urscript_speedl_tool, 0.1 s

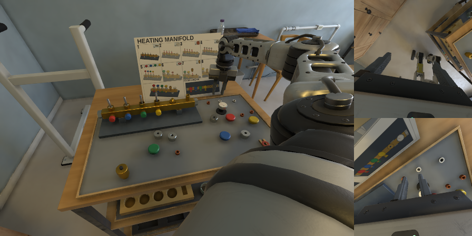R 194 399 605, -1 100 0, 99 1 -16, 28. L -425 197 -60, 0 100 0, 69 0 73, 110. Base. Head -47 43. Camera 1270, 0 69 73, 100 0 0

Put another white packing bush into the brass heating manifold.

speedl(in_tool([0.014, 0.045, 0.088, 0.00, -0.01, 0.11]), a=5) # right
rq_move(190) # right
speedl(in_tool([0.000, 0.000, 0.000, 0.00, 0.00, 0.00]), a=5) # left
rq_move(0) # left
set_base([0.000, 0.000, 0.00])
set_head([0.00, 0.00])
